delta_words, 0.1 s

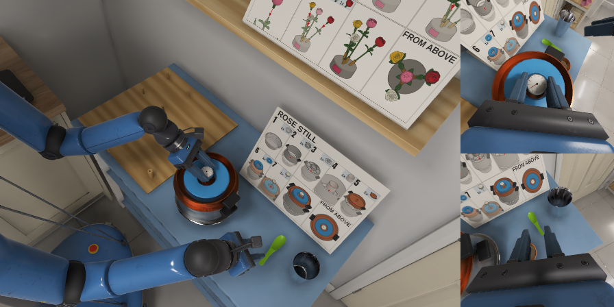R 124 864 260, 62 72 30, 43 0 -90, 30. L -15 833 483, 64 72 -25, -37 0 -93, 38. Base. Camera 1050, 5 83 55, 100 -6 0

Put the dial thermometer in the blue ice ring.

R right 0 L down 5 close 38 B500500500
